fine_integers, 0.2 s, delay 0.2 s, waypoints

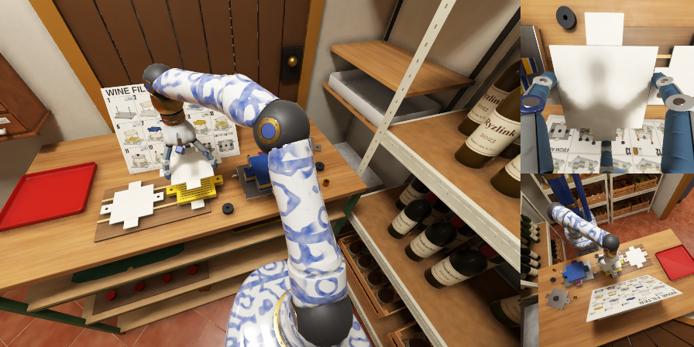R 535 216 123, -4 -1 -100, 47 88 -3, 142, tips 0 -84 145, 67 36 148, -69 38 147. Base. Camera 16 130 592, 65 -18 -74, -27 -96 0
53512,21574,12308,-7501,-30101,284,14210,0,-8360,14494,6692,3630,14759,-6924,3817,14660,0,0,0

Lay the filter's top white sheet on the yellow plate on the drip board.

53526,22286,4850,-7477,-30135,-73,12864,0,-7910,14624,5422,3376,15057,-5467,3165,15084,1,3,0
